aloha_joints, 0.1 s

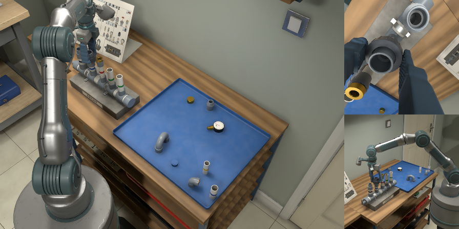R joints -40 38 73 1 69 105, 527 416 204, -1 1 -100, 91 42 -1, 56. Torso joints 96. Base. Camera -138 -607 1209, 48 40 -78, 65 -76 1
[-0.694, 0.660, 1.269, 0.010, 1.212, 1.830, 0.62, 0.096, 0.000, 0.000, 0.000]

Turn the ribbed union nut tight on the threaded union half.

[-0.687, 0.652, 1.287, 0.001, 1.202, 2.070, 0.61, 0.096, 0.000, 0.000, 0.000]
